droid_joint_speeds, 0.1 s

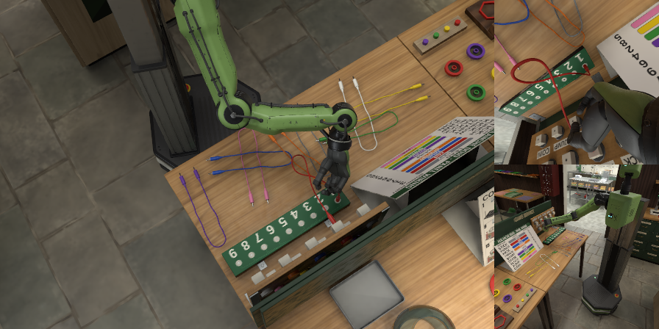R joints 8 49 78 -98 -48, 323 -646 1011, -63 -76 -17, 44 -17 -88, 9, tips 18 30 107, 18 64 108, 6 43 73, -10 41 65. Torso joints 833. Base. Camera 135 -1114 2512, 0 36 -93, 99 -15 -6

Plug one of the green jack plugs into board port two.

[-0.27, -0.06, 0.25, -0.18, 1.27, 0.91, 0.000, 0.000, 0.000, 0.000, 0.000, 0.000, 0.000, 0.000, 0.000, 0.000, 0.000, 0.000, 0.000, 0.000, 0.000, 0.00]
